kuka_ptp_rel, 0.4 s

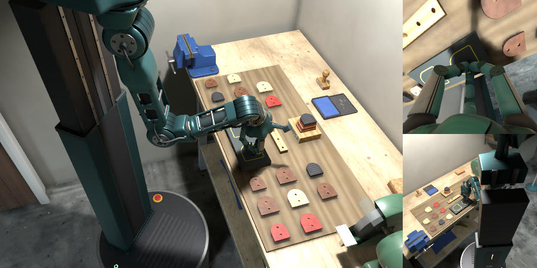R joints -19 3 119 30 -94 138, 380 158 921, 0 0 -100, -33 -94 0, 1, tips 0 -9 151, 7 4 151, -7 4 151. Torso joints 750. Base. Camera 549 -613 1870, -28 60 -75, 91 41 -1

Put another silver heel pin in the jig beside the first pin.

PTP_REL {A1 0.01, A2 -0.39, A3 -0.87, A4 -0.03, A5 1.09, A6 -0.64}
GRIP(0.2)
SET_thumb({thumb_x 0.0, thumb_y -4.1, thumb_z 2.5})
SET_index({index_x 4.5, index_y 3.0, index_z 4.0})
SET_middle({middle_x -4.5, middle_y 2.5, middle_z 3.9})
